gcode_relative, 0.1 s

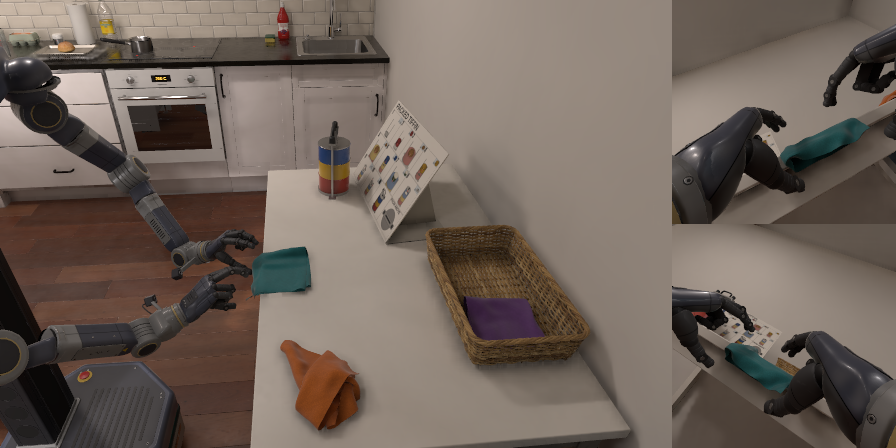R 543 -68 837, 81 42 -40, 35 19 92, 82, tips 15 -2 124, 24 95 125, 6 95 125, -10 40 66, -21 39 60. L 567 58 838, 88 -41 -22, -20 10 -98, 87, tips 15 4 124, 24 -98 125, 7 -98 125, -10 -41 66, -21 -39 60. Base. Camera 713 -945 1604, 7 83 -55, 100 -8 0

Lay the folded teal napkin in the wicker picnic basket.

T1 G91 G1 X1.2 Y0.6 Z0.4 A0.4 B-1.3 C-0.1 S84.4
T2 G91 G1 X6.0 Y-0.9 Z1.5 A-0.8 B-1.8 C0.4 S94.3
T2 M100 (thumb) 0.0 2.0 0.0
T2 M100 (index) -0.9 -1.9 0.0
T2 M100 (middle) 0.0 -1.8 0.0
